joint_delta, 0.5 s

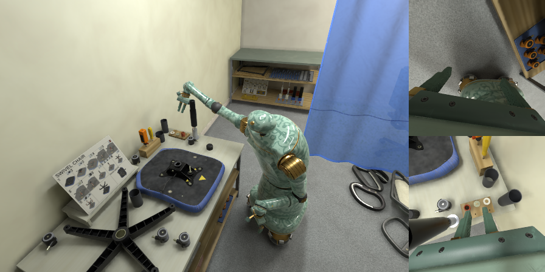R joints 124 73 -38 39 124 -137 -22, 558 -703 878, 48 18 -86, 58 -80 16, 26. L joints 3 -2 -2 130 53 -129 44, 365 195 428, -1 -15 -99, -8 -98 15, 110. Torso joints 19. Base. Camera 941 913 1745, -28 -78 -57, -93 37 -5

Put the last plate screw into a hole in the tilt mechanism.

R205602433577672663343500 L500501499497498504499500 T501 B500500500
